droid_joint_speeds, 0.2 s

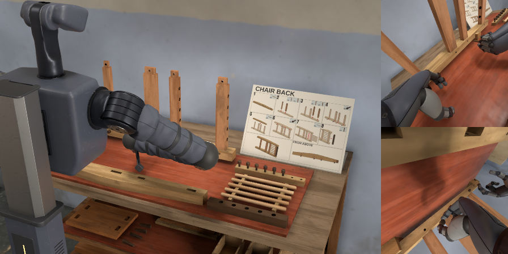R joints 44 33 -86 116 -12 -66 -24, 511 -61 91, 90 -32 -29, 16 87 -47, 3, tips 16 33 124, 16 58 125, 7 45 63, -10 43 56, -22 42 51. L joints 76 63 -105 112 61 -29 41, 485 193 91, -11 -23 -97, -91 42 0, 55, tips 15 -12 125, 23 -81 126, 6 -82 126, -10 -41 66, -21 -39 60. Torso joints 685. Base. Camera -985 -917 1000, 82 38 -43, 41 -91 -1

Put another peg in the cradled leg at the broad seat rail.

[0.18, -0.40, -0.24, -0.24, 0.12, -0.07, -0.56, 1.00, 0.000, 0.000, 0.000, 0.000, 0.000, 0.000, 0.000, 0.000, 0.000, 0.000, 0.000, 0.000, 0.000, 0.000, 0.000, 0.00, 0.00, 0.00, -0.01, 0.01, 0.01, -0.01, 0.43, 0.000, 0.000, 0.000, 0.000, 0.000, 0.000, 0.000, 0.000, 0.000, 0.000, 0.000, 0.000, 0.000, 0.000, 0.000, 0.000, 0.000, 0.000, 0.00]
